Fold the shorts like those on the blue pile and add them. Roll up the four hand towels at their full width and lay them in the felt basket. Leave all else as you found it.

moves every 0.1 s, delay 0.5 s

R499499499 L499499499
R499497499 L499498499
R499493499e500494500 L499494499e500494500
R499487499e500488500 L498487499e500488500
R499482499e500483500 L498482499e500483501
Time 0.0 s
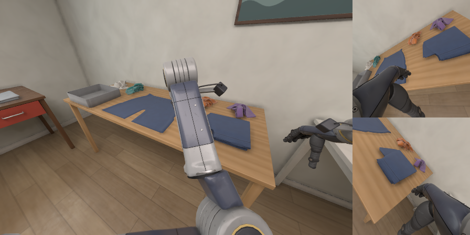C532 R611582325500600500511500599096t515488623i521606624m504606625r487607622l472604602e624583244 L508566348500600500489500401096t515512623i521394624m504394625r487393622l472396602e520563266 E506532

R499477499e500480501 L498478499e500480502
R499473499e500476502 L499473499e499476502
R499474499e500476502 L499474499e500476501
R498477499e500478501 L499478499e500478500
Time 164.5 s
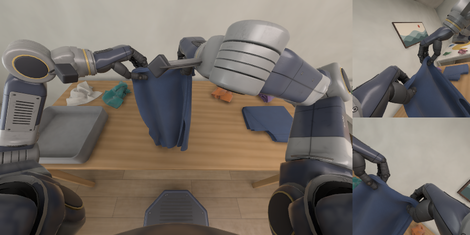C551 R505548337488587548484451585004t518545621i521564626m503563625r488555620l473558609e586545310 L474554338554581524443556439000t519455622i516438626m504443625r487448621l473446610e385582281 E500552

R503507515500501499500 L502507517499497499500
R503506515499501499500 L503507516499498499500
R503506515499501500500 L503507516499498498500
R503506515500502500500 L502507516499497498500
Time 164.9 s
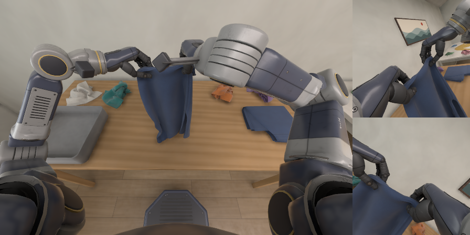C551 R507553344489588546486453587004t518545621i521564626m503563625r488555620l473558609e588549309 L476558346556580522447555436000t519455622i516438626m504443625r487448621l473446610e388584283 E500552

R503506515500502500500e498512502 L502507517499497499500
R503507515499501500500 L503506517499497499500
R503507515499501499500 L503507516499497499500
R503508516 L502509516499497499500e504501505
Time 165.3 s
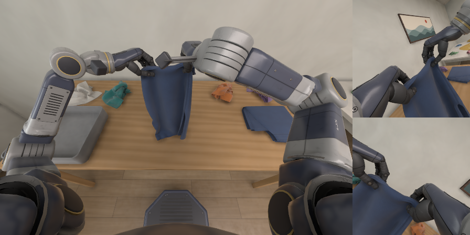C551 R508556351491589545487454588004t518545621i521564626m503563625r488555620l473558609e589552309 L477561354557579523450555433000t519455622i516438626m504443625r487448621l473446610e390586285 E500552

R503510516500500500500 L503510516499497499500e504500505
R503511516499500500500 L502510516499496500500
R503511516 L503511516499496500500
R503511517 L503512516499497500500
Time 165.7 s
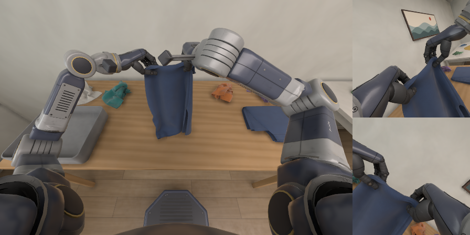C551 R509559358491589544489455589004t518545621i521564626m503563625r488555620l473558609e589556309 L478564361558578523454555430000t519455622i516438626m504443625r487448621l473446610e393587288 E500552

R503511517499500500500 L502511517499497500500
R503510516 L503511517499496500500
R503510516e499504500 L503511516499496500500
R503511516500500499500e500502500 L503511516499497499500
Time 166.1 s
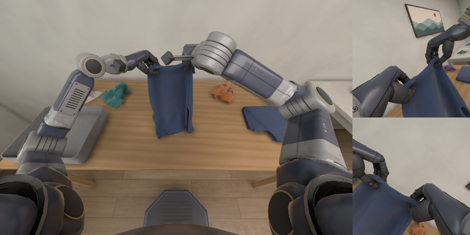C551 R510564366492590542489457590004t518545621i521564626m503563625r488555620l473558609e589559309 L479569370557578525458554427000t519455622i516438626m504443625r487448621l473446610e395587290 E500552

R503511516 L502511516499497499500
R502511515499499500500 L502512514499497500500
R502511513 L501512512500497501500
R502512512 L501512512500497501500
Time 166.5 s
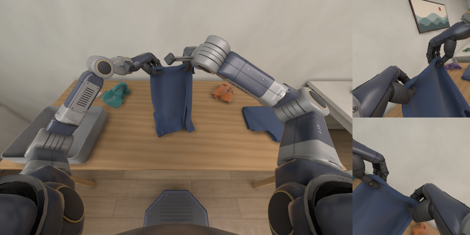C551 R511569374493591541489458590004t518545621i521564626m503563625r488555620l473558609e589563309 L480575378556579526462552424000t519455622i516438626m504443625r487448621l473446610e398588293 E500552

R502512512500499501500 L501511512499497501500e505498505
R502512512 L501512511499497501500e505498505
R502512512499500500500 L501512511500497500500e507500505
R502512513 L501512511499497500500
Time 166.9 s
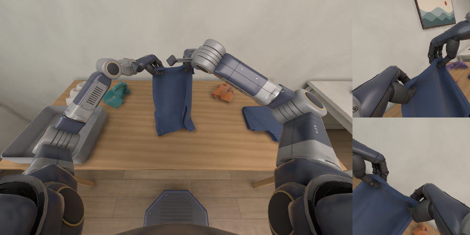C551 R512574382493591540488460591004t518545621i521564626m503563625r488555620l473558609e588564309 L481580386555579527465551421000t519455622i516438626m504443625r487448621l473446610e401589296 E500552

R502512513500499500500 L501511512499498501500
R502512512 L501512512499498501500
R502511512499499500500 L501511512500497501500
R502512512 L501512511500497501500
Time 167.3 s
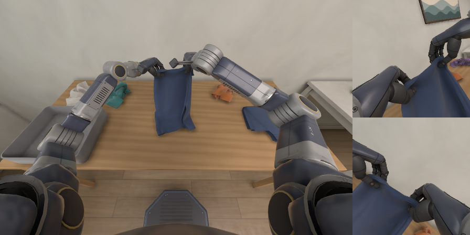C551 R512580388492592539487460591004t518545621i521564626m503563625r488555620l473558609e587568309 L482586391553580528468549419000t519455622i516438626m504443625r487448621l473446610e404589298 E500552

R501511511 L501511510499497500500
R501506506500500501500 L501506506
R501501501
hold
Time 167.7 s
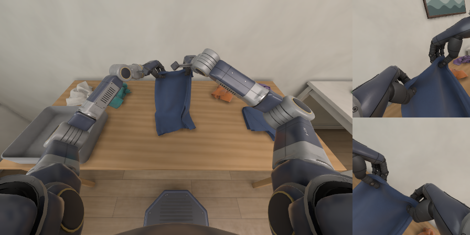C551 R513586394492592538486461591004t518545621i521564626m503563625r488555620l473558609e586571309 L482592397551581528470548418000t519455622i516438626m504443625r487448621l473446610e407590300 E500552

hold
hold
hold
R501499499 L500500500
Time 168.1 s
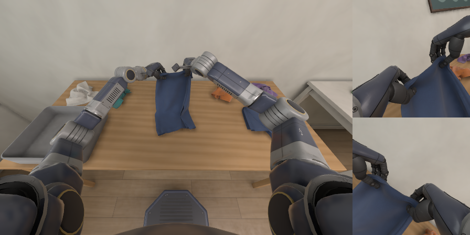C551 R513591399491593536485463592004t518545622i521564626m503563625r488555620l473558609e584573310 L482597402550582529473547416000t519455622i516438626m504442625r487448621l473446610e410590301 E500552

L501499500
hold
hold
hold
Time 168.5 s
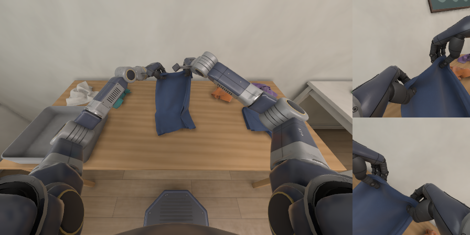C551 R513591399490593537485462591004t518545621i521564626m503563625r488555620l473558609e584573310 L482597402550582530473547416000t519455622i516438626m504442625r487448621l473446610e410590301 E500552

hold
hold
hold
R503491494501498502500 L502490494501501501500
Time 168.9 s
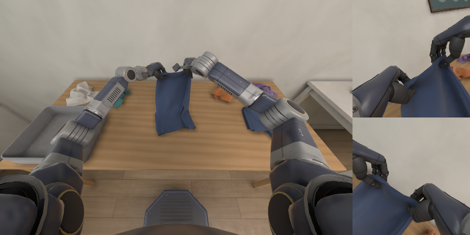C551 R514591399491593536485462592004t518545621i521564626m503563625r488555620l473558609e584573310 L483597402550582530473547416000t519455622i516438626m504442625r487448621l473446610e410590301 E500552

R506483490501495505500e514498493 L503480489502503501500
R508480488501494507500e517498491 L504475486502504501500
R507480488502495507500e515501491 L505476486502504501500
R506481489502495507500e513501492 L505476488502503501500
R506481489501494506500 L504476488502503501500
R506481489501494506500 L504476487502504501500e496487503
R506481488501494506500 L505477486502504501500
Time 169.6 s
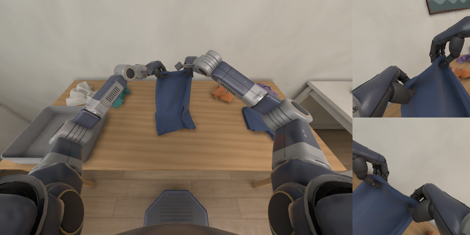C551 R514588397486592537483461591004t518545621i521564626m503563625r488555620l473558609e587573308 L483593400550582530471548417000t519455622i516438626m504442625r487448621l473446610e409589301 E500552

R506481486501494505500 L505477485502504502500
R507482485501493503500 L505479483501504502500
R506482484501492502500 L505479482502504502500
R506481484501493502500 L505479482502504502500
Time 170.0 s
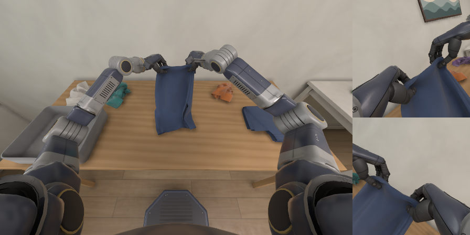C551 R517579392474589537480457588004t518545621i521564626m503562625r488555620l473558609e594572304 L485583395550582530465550421000t519455622i516438626m504443625r487448621l473446610e407585302 E500552

R506482484501493503500m501489496 L506479481502504502500
R506482484502492503500 L506479481502504501500
R507482484502492502500 L506479482502504501500e496487501
R506482484501493501500i499476491 L505479482502504502500e497486502
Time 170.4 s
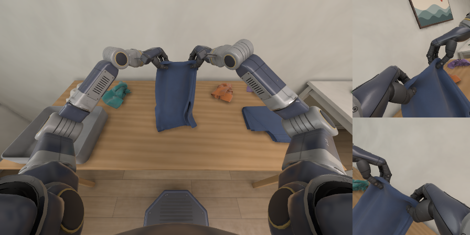C551 R519572387464586536475454585003t518545621i521564626m503562625r488555620l473558609e599573300 L487574389549582529459551424000t519455622i516438626m504443625r487448621l473446610e405581303 E500552

R504483483501494500500e506493496 L504482481502504503500e498489502
R503485482502495498500 L503485482502505503500e497492500
R502486482502496497500 L502486482502505503500
R502486481502496496500 L502486482502505502500
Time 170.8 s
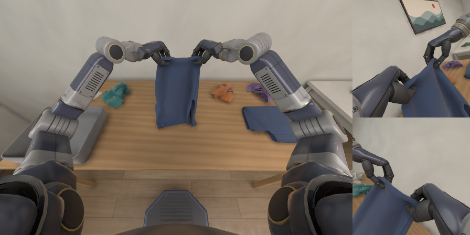C551 R522564381457584533467451581003t519545621i521564626m503562625r488555620l473558609e603573297 L490565382549583529453552428000t519454622i516438626m504443625r487448621l473446610e403577303 E500552

R502486481502496496500 L503486482502505503500
R502486482502496497500 L503486482502505503500
R503485482502496497500 L503486481502506503500
R502486483501496497500 L502487483501505502500
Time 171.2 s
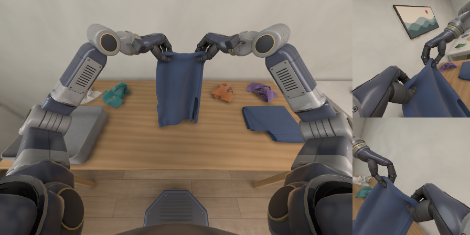C551 R524557374455584531459450576003t519545622i518564626m503561625r488555620l473558609e606570294 L492557374547584528447552433000t519454622i516438626m504443625r487448621l473446610e401571303 E500552

R501491489501498498500 L501492489501503501500
R500497495500499499500
hold
hold
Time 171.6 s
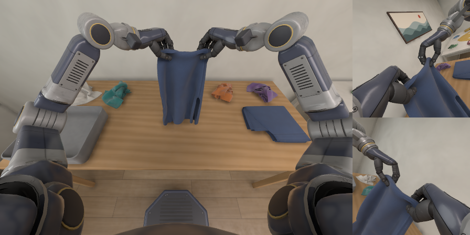C551 R525551366457585531452450572003t519545622i518564626m503561625r488555620l473558609e608568292 L493552367545585527440552439000t520454622i516438626m504443625r487448621l473446610e401568303 E500552

hold
hold
hold
Ri502476491
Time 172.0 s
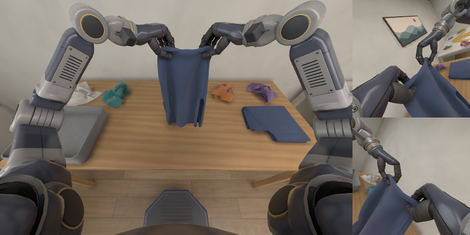C551 R525547362459586531448450569003t519545622i518564626m503561625r488555620l473558609e609565292 L493548362545585527436551443000t520454622i516438626m504443625r487448621l473446610e400566303 E500552

hold
Rt501528484l500499500
hold
hold
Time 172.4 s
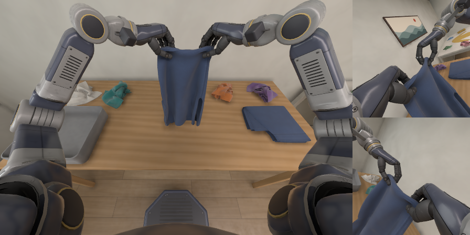C551 R525547361459586530448451569003t519545622i518564626m503561625r488555620l473558609e609565291 L493548362545585526436551443000t520454622i516438626m504443625r487448621l473446610e400566303 E500552

hold
L500499498
hold
hold
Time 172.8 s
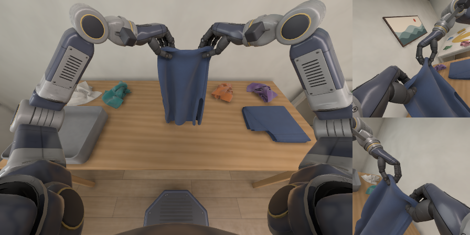C551 R525547362459586530448451569003t521544622i523564626m504561625r488555620l473557609e609565291 L493548362545585526436551443000t520454622i516438626m504443625r487448621l473446610e400566303 E500552

hold
B498497500
B495492500
B492486500
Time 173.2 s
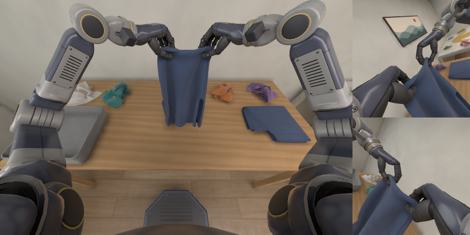C551 R525547362459586530448451569003t521544622i524564626m504561625r488555620l473557609e609565291 L493548362545585526436551443000t520454622i516438626m504443625r487448621l473446610e400566303 E500552

B489481499
L503498497500500501500 B486476499
B483471499
B480466500
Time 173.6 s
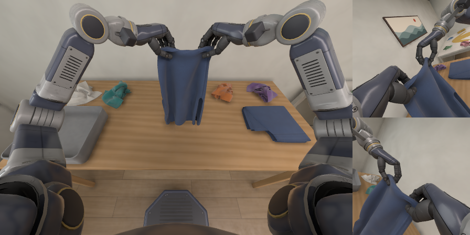C551 R525548361459586530448451570003t521544622i524564626m504561625r488555620l473557609e609565291 L494549362545585526436551443000t520454622i516438626m504443625r487448621l473446610e401566303 E500552

B478461500
B475457499
B473453498
B471449499
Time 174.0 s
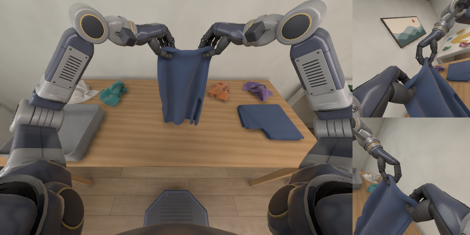C551 R525547361459586530448451570003t521544622i524564626m504561625r488555620l473557609e610565291 L493548362545586526435551443000t520454622i516438626m504443625r487448621l473446610e401566303 E500552

B469446499
B467444499
B466442499
B465440499
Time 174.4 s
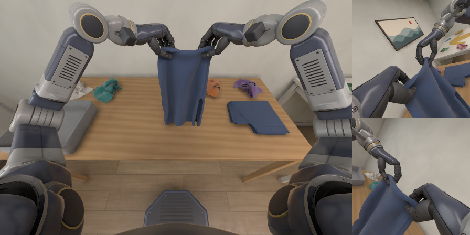C551 R525547361459586530448451570003t521544622i524564626m504561625r488555620l473557609e610565291 L493549362544586526435551443000t520454622i516438626m504443625r487448621l473446610e401566303 E500552

B464438498
Rm501490495 B464438498
B464438499
B464438499
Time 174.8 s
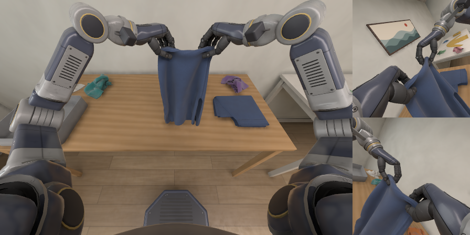C551 R525547361459586530448451570003t521544622i524564626m504561625r488555620l473557609e609565291 L493549362544586526435551443000t520454622i516438626m504443625r487448621l473446610e401566303 E500552

L499499499 B464438499
B465440498
B466442498
R499499499 B468444499
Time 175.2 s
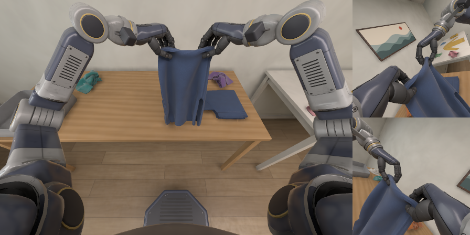C551 R525547361459586530448451569003t521544622i524564626m504561625r488555620l473557609e609565291 L493548362544586526435551443000t520454622i516438626m504443625r487448621l473446610e400566303 E500552

B469446499
B471449499
B473453499
B475458499
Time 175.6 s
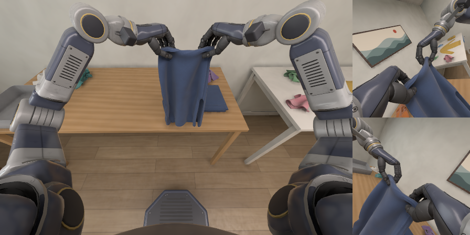C551 R525547362459586530448451569003t521544622i524564626m504561625r488555620l473557609e609565292 L493548362544586526435551443000t520454622i516438626m504443625r487448621l473446610e400566304 E500552

B478462499
B480466500
B483471500
B486476499
